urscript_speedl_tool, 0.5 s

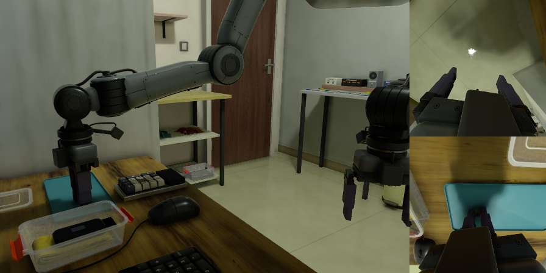R -275 286 620, -1 100 0, -69 0 72, 17. L 329 288 527, 0 100 0, -97 0 23, 94. Base. Camera 308, 0 24 97, 100 1 0

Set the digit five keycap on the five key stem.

speedl(in_tool([0.001, 0.000, -0.051, 0.01, -0.01, 0.00]), a=5) # right
rq_move(223) # right
speedl(in_tool([0.000, 0.000, 0.000, 0.00, 0.00, 0.00]), a=5) # left
rq_move(0) # left
set_base([0.000, 0.000, 0.000])
